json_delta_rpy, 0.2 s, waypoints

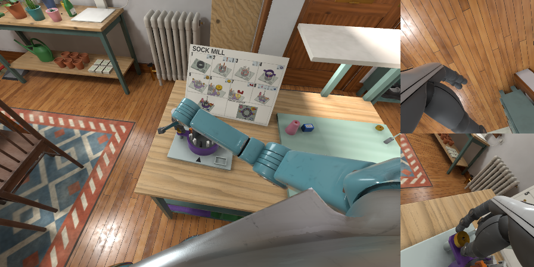R 554 -102 858, -1 1 -100, 100 -6 -1, 4, tips 2 33 124, 28 58 126, 6 45 69. L -259 381 640, -95 20 -25, -27 -9 96, 96, tips 15 12 123, 21 -106 124, 4 -106 125. Base. Head -21 54. Camera 113 -26 1427, 55 -21 -81, -36 -93 0

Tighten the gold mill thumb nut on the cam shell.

{"right": {"position": {"x": -0.1, "y": -0.1, "z": -1.0}, "grip": 0.00, "thumb": {"thumb_x": 9.7, "thumb_y": 5.3, "thumb_z": -0.9}, "index": {"index_x": -6.0, "index_y": -5.0, "index_z": -2.0}, "middle": {"middle_x": 0.0, "middle_y": -0.1, "middle_z": -0.8}}, "left": {"position": {"x": 0.1, "y": 0.0, "z": 0.0}}}
